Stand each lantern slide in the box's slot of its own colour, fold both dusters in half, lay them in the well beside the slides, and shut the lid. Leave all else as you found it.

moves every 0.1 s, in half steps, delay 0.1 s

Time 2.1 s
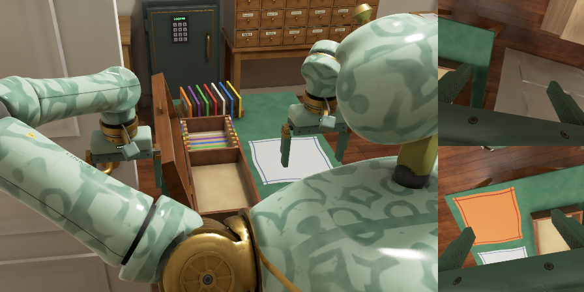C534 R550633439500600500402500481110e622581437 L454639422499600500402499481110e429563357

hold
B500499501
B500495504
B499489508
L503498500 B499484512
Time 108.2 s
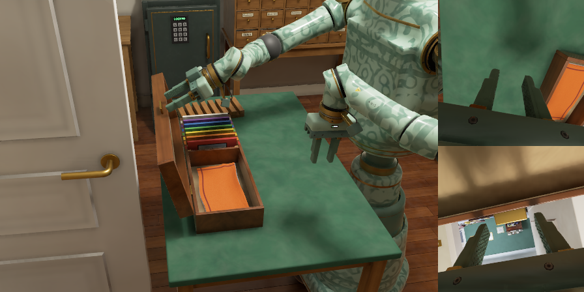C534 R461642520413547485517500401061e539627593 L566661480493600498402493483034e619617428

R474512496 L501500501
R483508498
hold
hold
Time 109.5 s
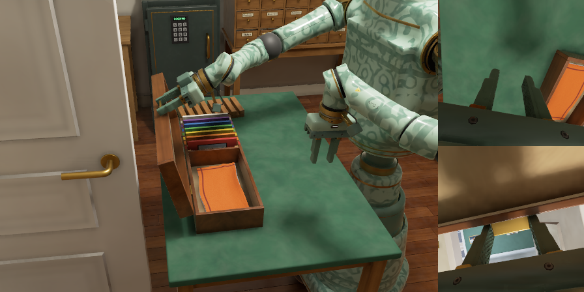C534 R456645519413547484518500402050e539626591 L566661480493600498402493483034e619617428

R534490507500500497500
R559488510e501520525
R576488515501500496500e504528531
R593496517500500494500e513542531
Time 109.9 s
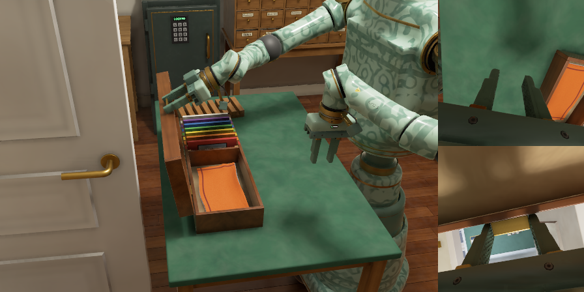C534 R465643521413547485517500401050e539631596 L566661480493600499402493483034e619617428

R601504519e521552524
R604518519501500493500e528558520
R604530519e535562515
R597542518501500493500e540562512
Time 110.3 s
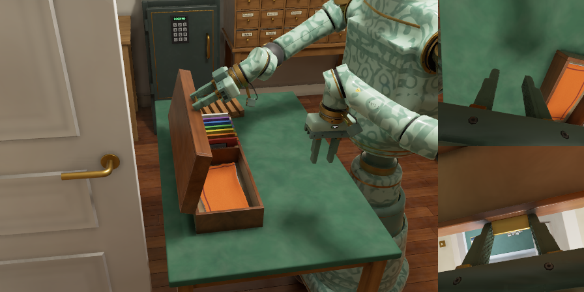C534 R487644524414549485517500401050e545643600 L566661480493600499402493483034e619617428

R593552517501500493500e546560512
R586562516501500493500e546556515
R580572516501498493500e546552520
R569578514501500493500e542546522
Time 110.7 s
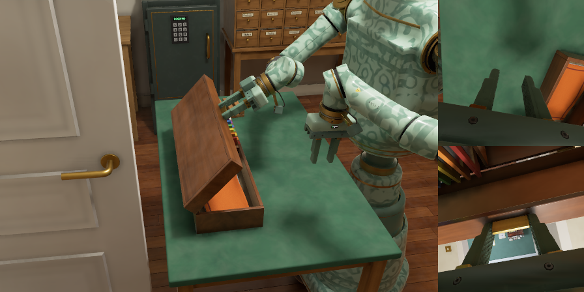C534 R504654528416552485517500402050e552652603 L566661480493600499402493483034e619617428

R559580513500500494500e538536524
R547578510500500494500e529528524
R537572510e522520520
R529562507501500496500
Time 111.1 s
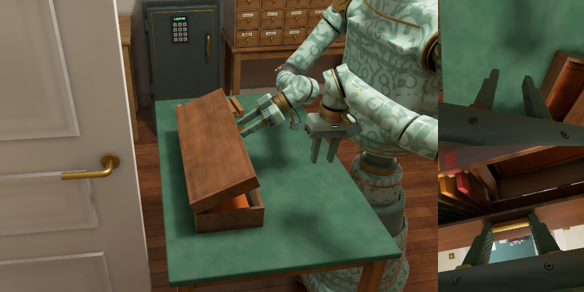C534 R517672530417555486517500401050e561661608 L566661480493600499402493483034e619617428

R519552506
R513540504
R507530504500500497500
R506520503
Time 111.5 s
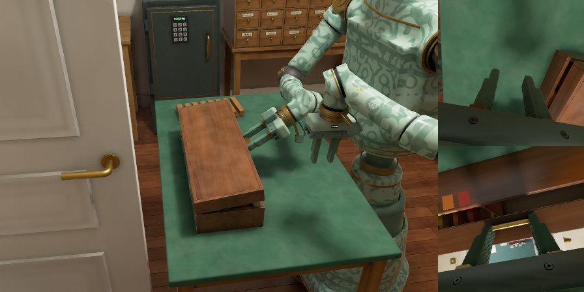C534 R521682531418555486517500402050e564663610 L566661480493600498402493483034e619617428

R503514503
R503508503
R501506501
R501506501
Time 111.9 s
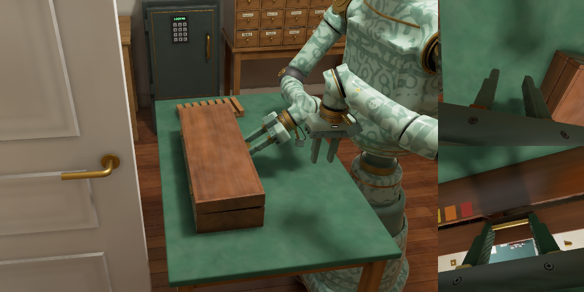C534 R521685531418556485517500402050e564663610 L566661480493600498402493483034e619617428

R501504501
R501504501501500496500
R501504501
R501504501
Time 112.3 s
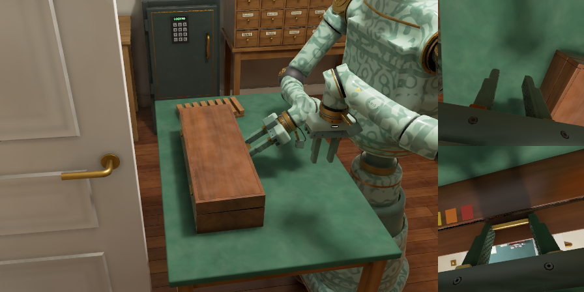C534 R521687531419557486517500402050e564663610 L566661480493600498402493483034e619617428

R501504501
R501504501e494496503
R501506501
R501508501
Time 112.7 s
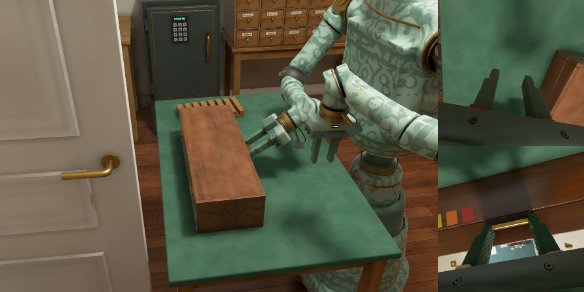C534 R522687531419556486517500402050e564663610 L566661480493600498402493483034e619617428

R501510501
hold
hold
R500500500500500500500
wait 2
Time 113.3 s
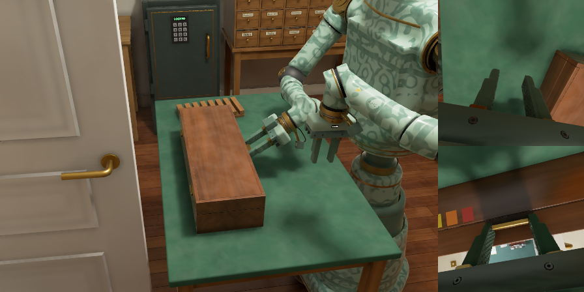C534 R522687531419556486517500402050e564663610 L566661480493600498402493483034e619617428

hold
hold
hold
hold
hold
R500500500500500500516
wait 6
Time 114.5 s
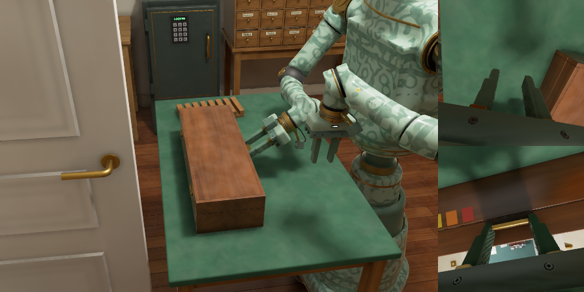C534 R522687531419556486517500402066e564663610 L566661480493600498402493483034e619617428

hold
R501498501
R510498504
R520492508500500497500
R532474513
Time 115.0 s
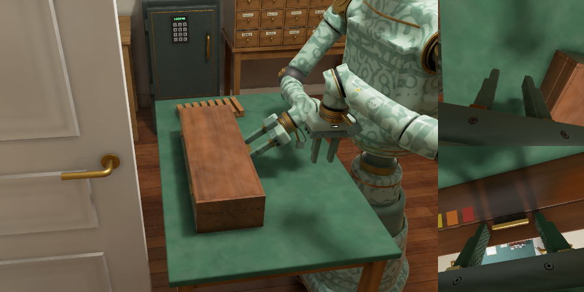C534 R523687531419557486517500402066e565664611 L566661480493600498402493483034e619617428

R536452517501500499500
R529436524501500499500e519512503
R520426532501500496503e514510502
R512422535501500496500e518510495
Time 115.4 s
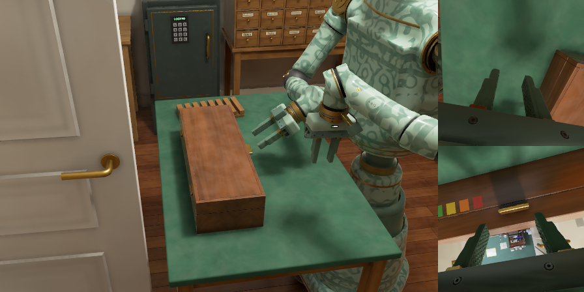C534 R529676535420558485518500402066e569667612 L566661480493600498402493483034e619617428

R509420535501500496500e525512485
R509420535501502496500e529512475
R509428532501502496500
R505448524
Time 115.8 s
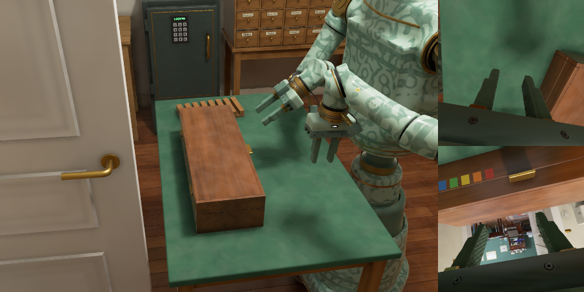C534 R531659543422561486518500402069e575669607 L566661480493600498402493483034e619616428

R503468514
R502484507
hold
R500498500500500500500
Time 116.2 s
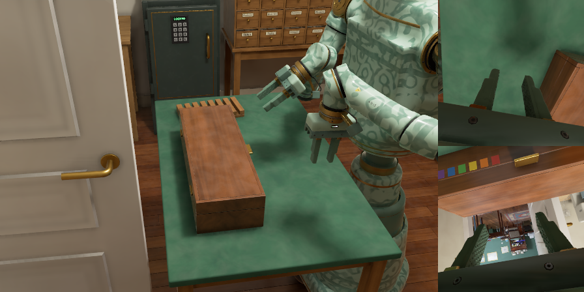C534 R532654546423562486518500402069e577670605 L566661480493600498402493483034e619617428

hold
hold
hold
hold
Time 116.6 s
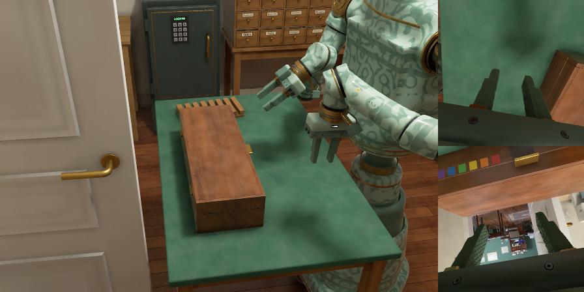C534 R532654545423562486518500402069e577670604 L566661480493600498402493483034e619617428

hold
hold
hold
hold
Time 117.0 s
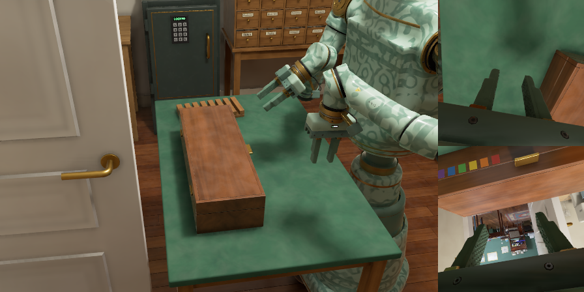C534 R532654545423562486518500402069e577670604 L566661480493600498402493483034e619617428

done
